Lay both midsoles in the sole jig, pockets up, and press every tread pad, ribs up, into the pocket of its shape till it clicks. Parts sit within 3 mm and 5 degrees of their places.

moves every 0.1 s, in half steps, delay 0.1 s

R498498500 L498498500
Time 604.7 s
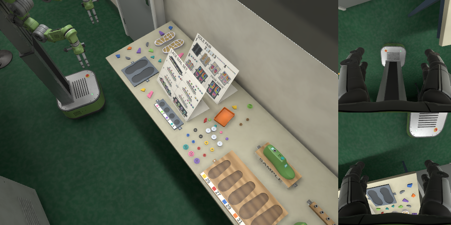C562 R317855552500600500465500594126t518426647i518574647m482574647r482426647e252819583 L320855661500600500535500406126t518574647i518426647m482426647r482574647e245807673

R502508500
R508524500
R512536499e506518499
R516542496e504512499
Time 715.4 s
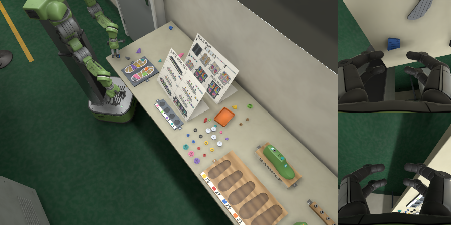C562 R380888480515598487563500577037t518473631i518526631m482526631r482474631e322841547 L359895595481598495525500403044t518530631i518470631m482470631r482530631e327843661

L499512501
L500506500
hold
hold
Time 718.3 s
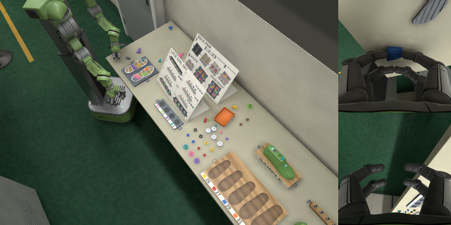C562 R380889480515598487563500577037t518473631i518526631m482526631r482474631e322841547 L359904596481598495524500403026t518521631i518479631m482493630r482506630e327846661

Lm500503499r500497499
hold
L499498501
L499490501
L500480500
L503464497500492500500
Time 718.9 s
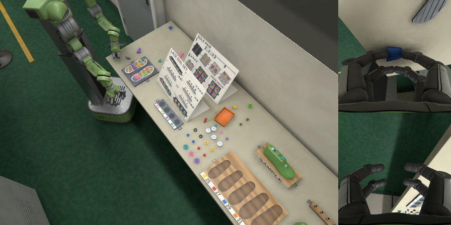C562 R380889480515598487563500577037t518473631i518526631m482526631r482474631e322841547 L359902596480598495524500403025t518520631i518479631m482493630r482506630e327845661

L507450493500482500500
L517448486500466500500
L528456480500448500500
L537472475500432500500
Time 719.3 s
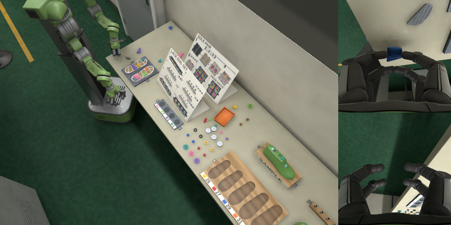C562 R380888480515598487563500577037t518473631i518526631m482526631r482474631e322841547 L362893593482598492542500409025t518520631i518479631m482493630r482506630e328843660

L543488472500422500500
L547496474500420500500
L547498474500418500500
L550500476500416500500
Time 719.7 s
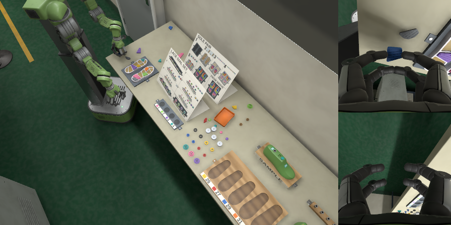C562 R380889480515598487563500577037t518473631i518526631m482526631r482474631e322841547 L373890586490598483588500453025t518520631i518479631m482493630r482506630e331848654

L551500478499416499500
L551500481499416499500
L550498482500416500500
L550498485501416499500
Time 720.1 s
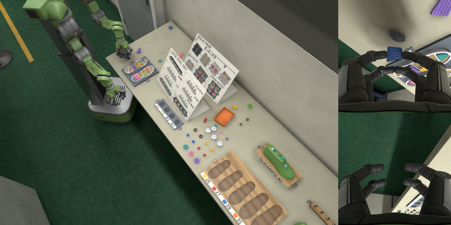C562 R380889480515598487563500577037t518473631i518526631m482526631r482474631e322841547 L383890582501598480600500506025t518520631i518479631m482493630r482506630e334851651

L550500488501416499500
L548500489500416500500
L547498491499416499500
L545498492499416499500
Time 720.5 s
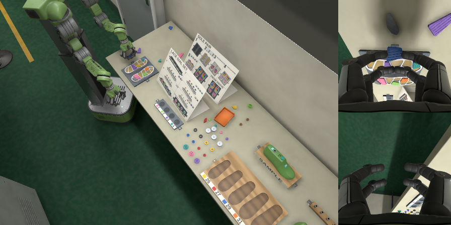C562 R380889480515598487563500577037t518473631i518526631m482526631r482474631e322841547 L395890579512598485577500564025t518520631i518479631m482493630r482506630e339853645

L544498493500416500500
L542498498500416500500
L540498498499418499500
L537500498500418500500
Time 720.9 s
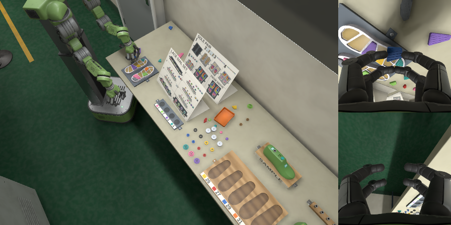C562 R380889480515598487563500577037t518473631i518526631m482526631r482474631e322841547 L405890578519598495525500597025t518520631i518479631m482493630r482506630e345853638

L534500498500422500500
L527506499501434499500
L518514499501448499500
L510518499499466499500
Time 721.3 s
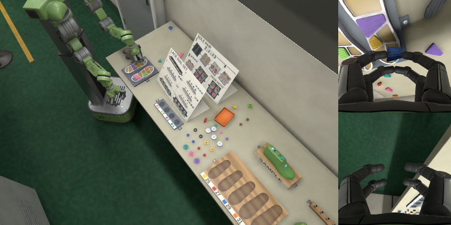C562 R380889480515598487563500577037t518473631i518526631m482526631r482474631e322841547 L412892577519598507467499595025t518520631i518479631m482493630r482506630e352852629

L504520501499484499500
L500516503
L499508501
L499504501
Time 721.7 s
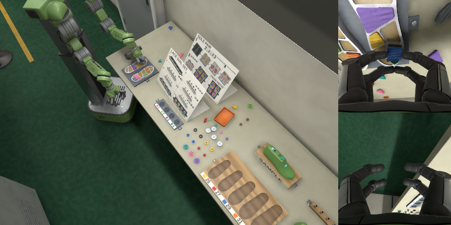C562 R380889480515598487563500577037t518473631i518526631m482526631r482474631e322841547 L413895577518598508460499592025t518520631i518479631m482493630r482506630e353853629

hold
hold
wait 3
L499498504
L499498504500498500500
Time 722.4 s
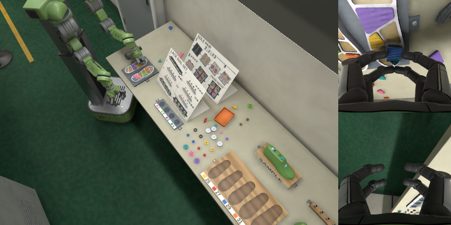C562 R380889480515598487563500577037t518473631i518526631m482526631r482474631e322841547 L413896577519598508461500592025t518520631i518479631m482493630r482506630e353853629

L497498503
hold
hold
hold
L500502503
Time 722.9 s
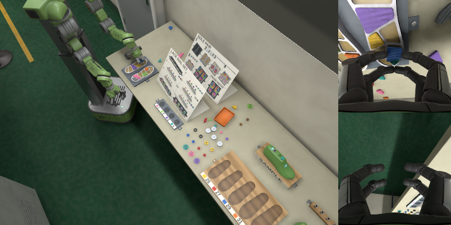C562 R380889480515598487563500577037t518473631i518526631m482526631r482474631e322841547 L413896577518598509460500592025t518520631i518479631m482493630r482506630e353853629

L501506501t500496499i500507497
L500508500
L499508501
hold
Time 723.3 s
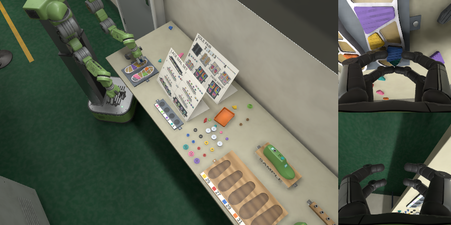C562 R380889480515598487563500577037t518473631i518526631m482526631r482474631e322841547 L413897577518598509460500592025t518520632i518479631m482493630r482506630e353853629

hold
hold
Lt500498499i500503499m500502499r500498499
L499500501497500500500t500500499i500501500m500501500r500499500
Lt500501500i500499500m500499500r500501500
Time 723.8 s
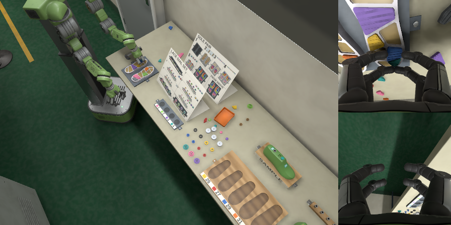C562 R380889480515598487563500577037t518473631i518526631m482526631r482474631e322841547 L413898577518598508460500592025t518520632i518479631m482493630r482506630e353853629

L499498504t500502500i500498500m500498500r500502500
L497492503t500503501i500497500m500497500r500503500
L499486501t500506500i500492500m500487500r500513500
Lt500506499i500491500m500483500r500517500
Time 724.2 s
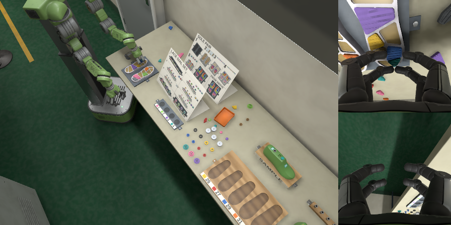C562 R380889480515598487563500577037t518473631i518526631m482526631r482474631e322841547 L413896577518598507460501592032t518524632i518476631m482489630r482511631e353853629

Lt500502499i500495500
Lt500499499i500499499
Li500503499
Li500504500
